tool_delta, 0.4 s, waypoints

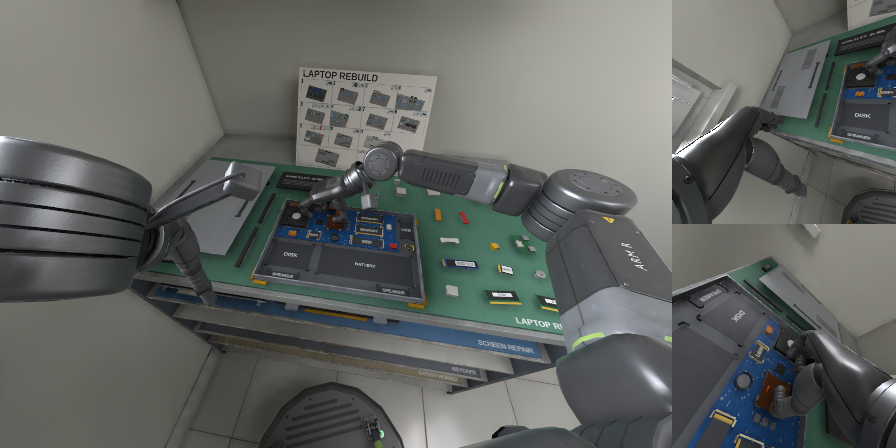R -24 430 403, -11 99 3, -98 -11 14, 31, tips 15 16 107, 16 80 109, 6 44 74, -10 40 66, -21 39 59. L -196 287 174, 0 100 1, 59 1 -81, 96, tips 15 12 123, 21 -106 124, 4 -106 125, -13 -107 122, -28 -104 102. Base. Head -11 41. Camera 460, 2 74 67, 100 -2 0

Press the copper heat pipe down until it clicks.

R499503486499502499503t501497503i500500499m500500500r500500500l500500500 L502496501500500500500 B500500500
